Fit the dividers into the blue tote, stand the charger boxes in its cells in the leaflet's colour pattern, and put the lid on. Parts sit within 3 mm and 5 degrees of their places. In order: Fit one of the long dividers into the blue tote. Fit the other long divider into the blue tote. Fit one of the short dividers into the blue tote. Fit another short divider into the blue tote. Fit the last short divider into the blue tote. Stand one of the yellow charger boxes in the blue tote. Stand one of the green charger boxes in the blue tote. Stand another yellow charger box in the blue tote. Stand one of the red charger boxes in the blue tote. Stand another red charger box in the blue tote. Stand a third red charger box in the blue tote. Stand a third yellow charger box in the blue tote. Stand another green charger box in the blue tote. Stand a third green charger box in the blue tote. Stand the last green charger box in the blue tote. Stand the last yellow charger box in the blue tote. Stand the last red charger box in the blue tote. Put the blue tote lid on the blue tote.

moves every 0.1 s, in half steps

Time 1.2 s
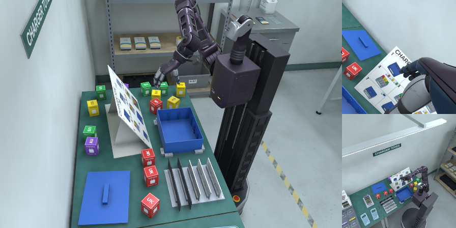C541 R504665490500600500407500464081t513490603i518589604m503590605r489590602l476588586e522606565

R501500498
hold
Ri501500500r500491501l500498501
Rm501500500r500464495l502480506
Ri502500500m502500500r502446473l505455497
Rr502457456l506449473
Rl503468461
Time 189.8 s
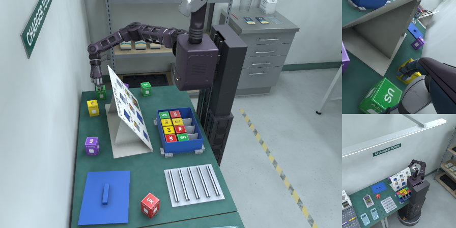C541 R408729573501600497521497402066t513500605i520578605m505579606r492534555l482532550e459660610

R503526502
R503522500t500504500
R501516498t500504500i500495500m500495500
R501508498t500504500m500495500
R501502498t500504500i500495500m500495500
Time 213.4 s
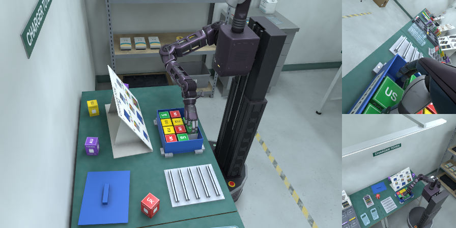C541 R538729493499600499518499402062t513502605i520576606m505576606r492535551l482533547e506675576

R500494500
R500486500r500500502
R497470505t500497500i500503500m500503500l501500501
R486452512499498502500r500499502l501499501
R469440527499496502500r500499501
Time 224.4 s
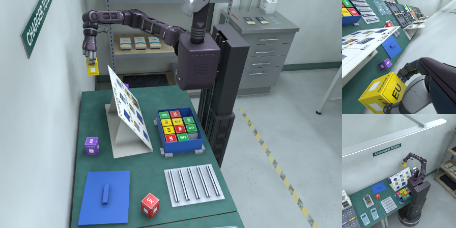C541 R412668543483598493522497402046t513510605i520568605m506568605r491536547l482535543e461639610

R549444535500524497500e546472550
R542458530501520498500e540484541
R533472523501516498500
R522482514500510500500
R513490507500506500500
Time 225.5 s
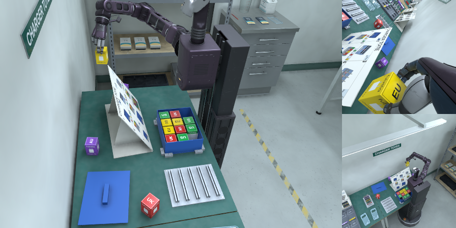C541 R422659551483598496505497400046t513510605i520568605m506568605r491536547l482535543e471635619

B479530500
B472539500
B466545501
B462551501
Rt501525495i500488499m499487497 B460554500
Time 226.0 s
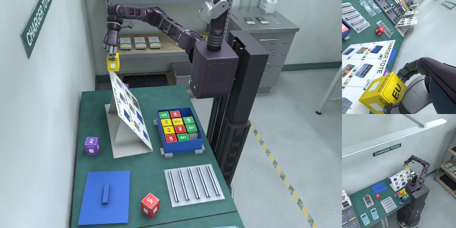C541 R441658533483598496505497400046t513510605i520568605m506568605r491536547l482535543e489635602

B460555500
B460554500
B463550501
B466546500
B472538500
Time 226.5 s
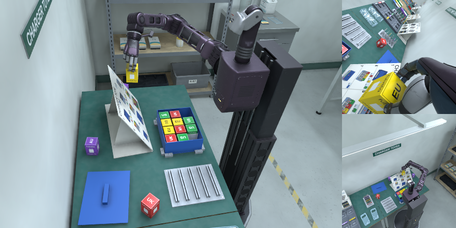C541 R466658511482598496505497400046t512510605i521568606m505568605r491536547l482535543e514635580

B477531500
B485520500
B493510500
B496507500
B494513500
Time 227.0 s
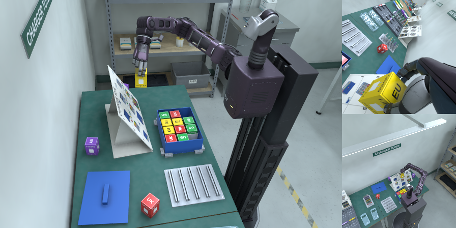C541 R474658503482598496505497400046t512510605i521568606m505568605r491536547l482535543e523635572

B489526500
B484539500
B480549501
B476556501
B474561500
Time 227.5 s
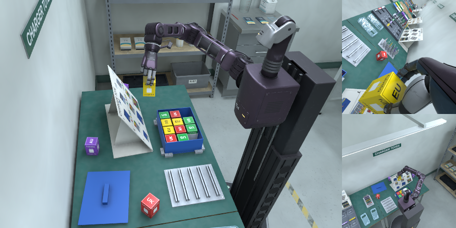C541 R486658484482598496505497400046t512510605i521568606m505568605r491536547l482535543e535635553

B474562500
B475561500
B476557500
B479549500
B483540500
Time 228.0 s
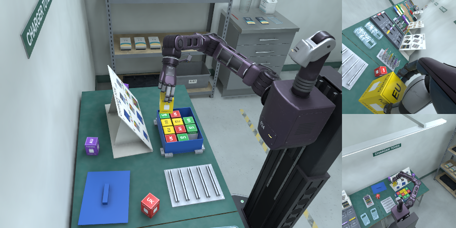C541 R505658458482598497505497400046t512510605i521568606m505568605r491536547l482535543e553635527

B488529500
B493517500
hold
hold
hold
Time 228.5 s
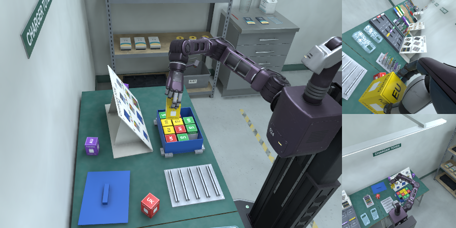C541 R510658451482598496505497400046t512510605i521568606m505568605r491536547l482535543e558635520

hold
hold
R508504499
R513514509500498500500
R523530519
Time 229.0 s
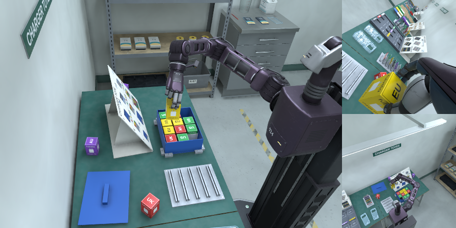C541 R510660452483598496505497400046t512510605i521568606m505568605r491536547l482535543e559636521

R531544525500496500500
R543560533500494500500
R551574542500492500500
R558580546500492500500
R558582549503492500500
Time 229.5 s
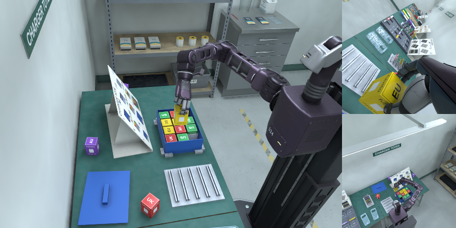C541 R519673460482598495510497401046t512510605i521568606m505568605r491536547l482535543e570644531

R558582546503492500500
R556582545501494498500
R556582545500494500500
R553580546500492500500
R548570539
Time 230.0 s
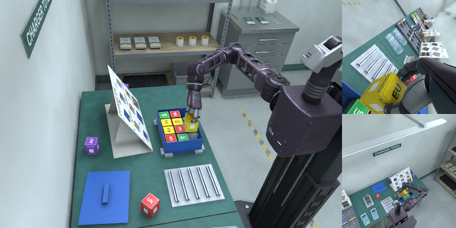C541 R535696473482598495516497401046t512510605i521568606m505568605r491536547l482535543e587649539

R539562531501494498500
R528552523
R517546514
R508532506
R503520500
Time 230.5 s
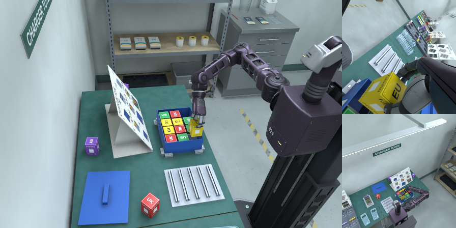C541 R541709479483598494519498402046t512510605i521568606m505568605r491536547l482535543e593650540

R502510497
hold
hold
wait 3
R498498499
hold
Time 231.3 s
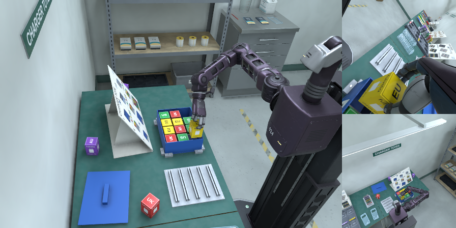C541 R541711479483598495519498402046t512510605i521568606m505568605r491536547l482535543e593650540

R500498497
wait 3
R498502499t502525495i499488498m500488498
R497508500501500498500
R500520500
R500530500
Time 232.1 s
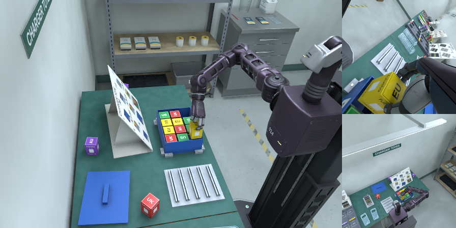C541 R541713479484599495519498402046t512510605i521568605m506569606r491536547l482535543e592650540

R501534498
R501530498
R501522498
R501516498
R501510498
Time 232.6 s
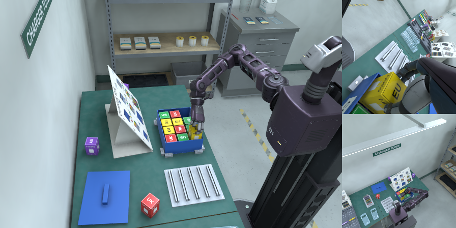C541 R541720479484599495519498402046t512510605i521568605m506569606r491536547l482535543e590651540

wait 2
R500498497
hold
R500502497
R500512497
R500520497
R500524497
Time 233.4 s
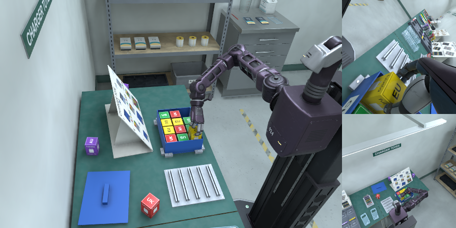C541 R541722479484599495519498402046t512510605i521568605m506569606r491536547l482535543e589652539

R500522497t501513499i499494500m499493499
R501518498t499500500i500499500m500499500
R501512498t500498500i500502500m500502500
R501506498t500496500i500504500m500504500
R501502498t500494500i500508500m500508500r500500501l500500501
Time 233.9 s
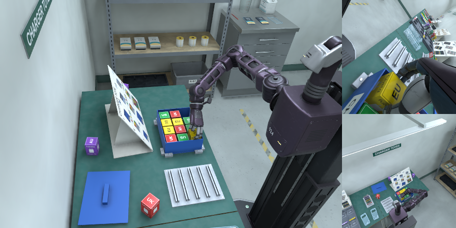C541 R541726479484599495519498402052t512507605i520571605m505571606r491536547l482535543e587653539

Rr500499504l501498502
Rt500497500i500503500m500503500r500499503l500499503
Rr500499505l501498503
Rt500501500r500499504l500499504
Rr500499504
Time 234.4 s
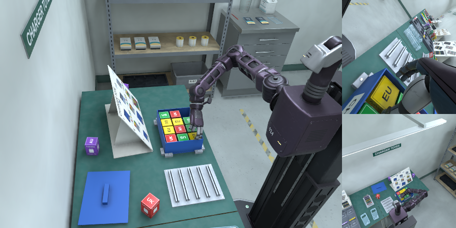C541 R541726479484599495519498402062t512502605i520576606m505576606r491534553l482533547e587653539

R500490497r500500502l500500502
R499480494t500498500i499502500m500502499r500500502l500500502
R489468477500504500500r500500501
R477466454501512498500
R461474428501520496500i500501500m500501500e442502481
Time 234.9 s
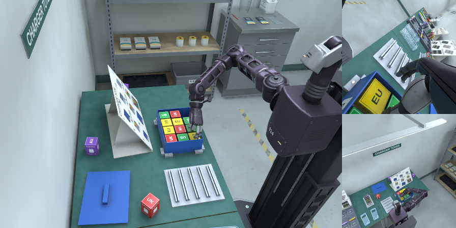C541 R539721475484599496516498401065t512501605i520578606m505578605r492534555l482533550e586653538

R451488406499524494500
R442494395499528494500
R444500393499528494500
R444498393501530496500
R445498394500530497500
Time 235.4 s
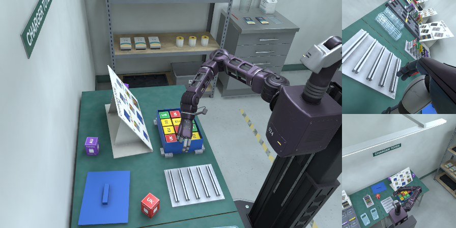C541 R527720453489599499495498400065t512500605i520578606m505579605r492534555l482533550e564654526

R445498392498530496500e419502425
R444500393498528496500e423504415
R444500393498528496500e429504410
R444500393498530496500
R445498394497530498500
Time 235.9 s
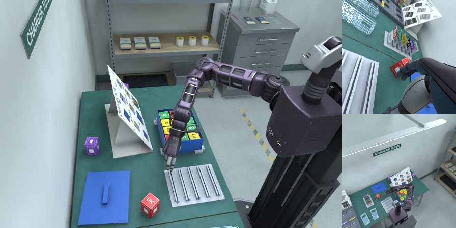C541 R511719425493600500468498405065t512500605i520578606m505579605r492534555l482533550e545655505

R445498394497530498500
R444498396495528497500
R446500400496528495500
R451502406497526498500
R458504418498524499500
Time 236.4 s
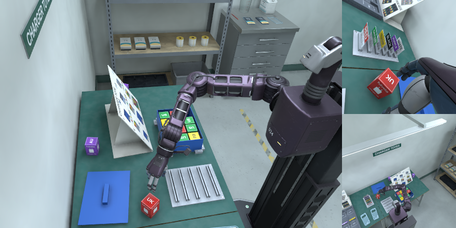C541 R498719402497600499448498414065t512500605i520578606m505579605r492534555l482533550e535659480

R467510437498518499500
R475516453498514499500e497512442
R487520473e500510463
R495518489499504502500
hold
